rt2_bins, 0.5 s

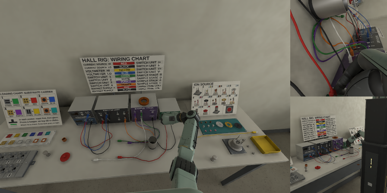R 234 655 56, -8 64 -77, -100 -8 4, 1, tips 21 42 149, 22 69 151, 8 54 76, -13 52 67. Base. Head 86 42. Camera 36 84 840, 5 74 -67, 100 -7 0

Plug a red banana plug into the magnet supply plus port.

0 128 130 128 126 128 149 255 127 127 128 128 128 128 128 128 128 128 128 128 128 128 128 128 128
